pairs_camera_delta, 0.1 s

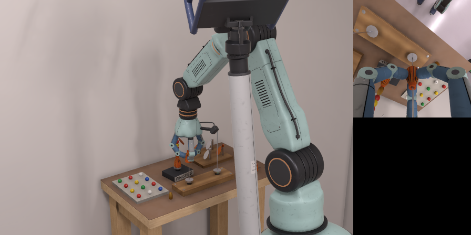R 41 137 1912, 2 93 36, -77 24 -59, 17, tips 0 -16 132, 15 8 133, -14 8 132. Base. Camera 937, -2 -93 -36

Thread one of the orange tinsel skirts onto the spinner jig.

position x=+0 y=+3 z=+1 rotation rx=+0.1 ry=+0.0 rz=+0.0 grip=-14 thumb thumb_x=+0 thumb_y=+2 thumb_z=-1 index index_x=-4 index_y=-3 index_z=-2 middle middle_x=+5 middle_y=-2 middle_z=-3
